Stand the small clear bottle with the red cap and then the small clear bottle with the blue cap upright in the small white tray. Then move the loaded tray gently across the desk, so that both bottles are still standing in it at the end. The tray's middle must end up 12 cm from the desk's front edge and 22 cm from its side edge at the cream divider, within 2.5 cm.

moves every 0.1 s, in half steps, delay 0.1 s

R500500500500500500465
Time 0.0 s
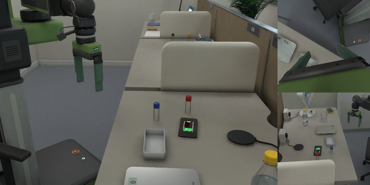C522 R453587479500600500434500575110e439520500

R506500505500498500500
R516500509500494500500
R535500521500488500500
R555500533500482500500
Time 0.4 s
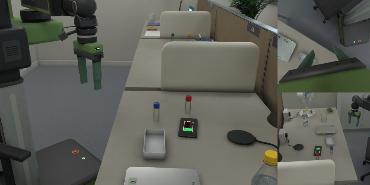C522 R456587481500600500431500573075e441520501

R575500546500478500500
R593500556500478500500
R602500561500478500500
R605500563500478500500
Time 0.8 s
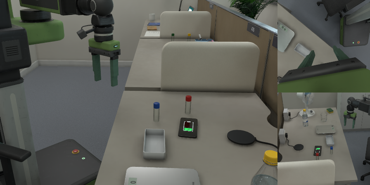C522 R471587490499600500422500562075e455520509

R607500564501478498500
R607500564501478498500
R607500564501478498500
R605500563501478498500
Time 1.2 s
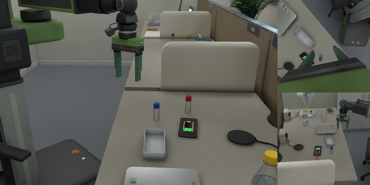C522 R491587502499600500414500551075e472520518

R604500565501478498500
R604500565501478498500
R607500564500478500500
R605500563500478500500
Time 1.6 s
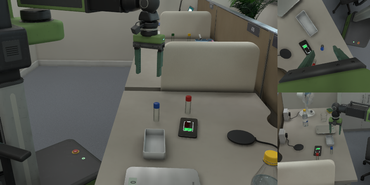C522 R510587513499600500408499538075e490520527

R605500563500478497500
R605500563500478497500
R605500563501478498500
R605500563501478498500
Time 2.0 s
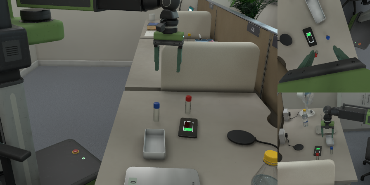C522 R530587524500600499403500525075e508520536

R599500561501478498500
R588500556501478498500
R569500544500480500500
R549500529500484500500
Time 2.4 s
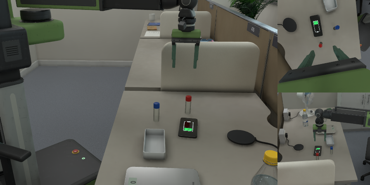C522 R546587534499600500401499511075e523520544

R528500516501490498500
R512500507
R503500502
hold
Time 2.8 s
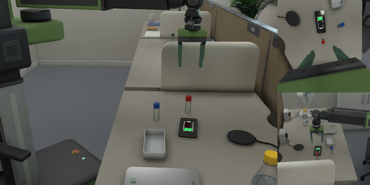C522 R550587536500600500400500506075e526520545

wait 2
R500504500
R500512500e502512501
R500524500e502526501
R500538500e502538501
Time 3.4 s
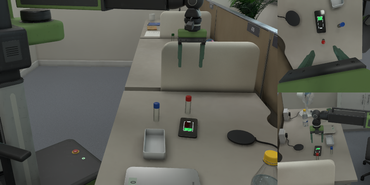C522 R550588536500600500400500507075e526522545

R500552500e502546501
R500564500e502552501
R500566500e502554501
R500566500e502552501
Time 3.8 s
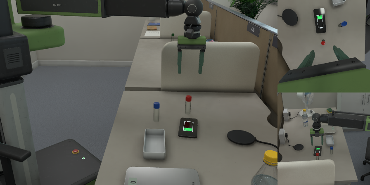C522 R550597536500600500400500507075e526531545

R500568500e502552501
R500566500e502552501
R500564500e502552501
R500566500e502552501
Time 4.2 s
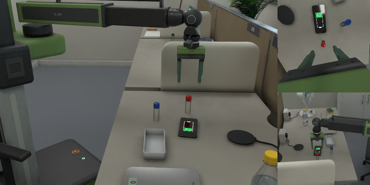C522 R550607536500600500400500507075e526541545

R500564500e502552501
R500564500e502552501
R500566500e502552501
R500566500e502552501
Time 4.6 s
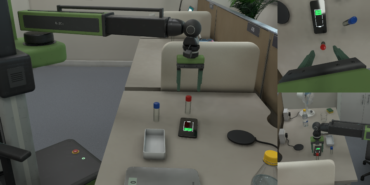C522 R550617536500600500400500507075e526551545

R500566500e502552501
R500562500e502552501
R500552500e502552501
R500538500e502538501
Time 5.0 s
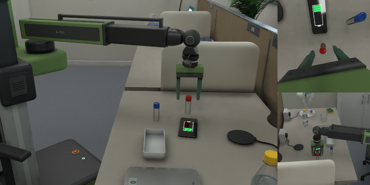C522 R550627536500600500400500507075e526561545

hold
hold
hold
R501500498500500500465
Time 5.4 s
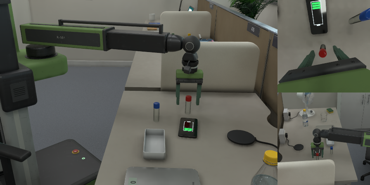C522 R550631536500600500400500507075e526564545

R504500495
R503500492
R502500494499500502466
R501500496
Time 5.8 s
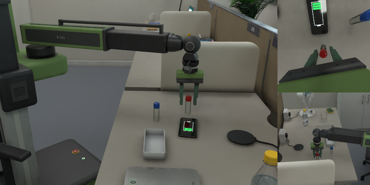C522 R550631536500600500400500507034e527564544

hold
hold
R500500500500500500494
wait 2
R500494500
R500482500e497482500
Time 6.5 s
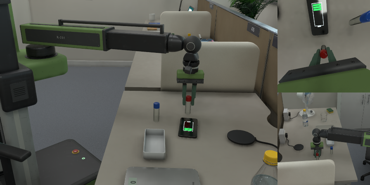C522 R550631535499600500400499507025e527564544

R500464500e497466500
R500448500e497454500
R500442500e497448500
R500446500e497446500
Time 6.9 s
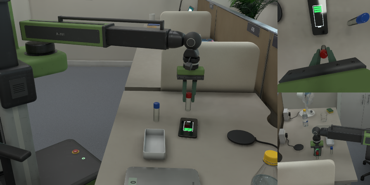C522 R550624535499600500400499507026e527556544

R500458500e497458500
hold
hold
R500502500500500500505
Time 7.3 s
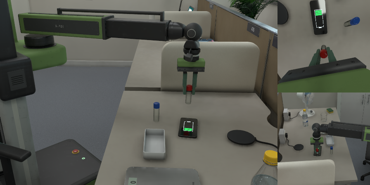C522 R550618535499600500400499507026e527551544

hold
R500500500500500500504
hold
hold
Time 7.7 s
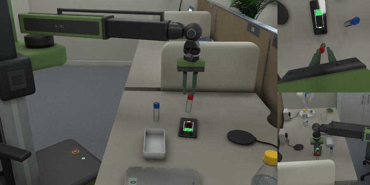C522 R550618535499600500400499507020e527551544

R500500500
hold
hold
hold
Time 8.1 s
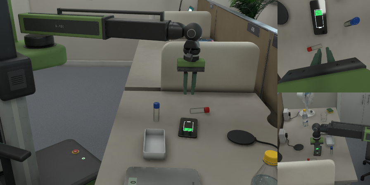C522 R550618535499600500400499507020e527551544

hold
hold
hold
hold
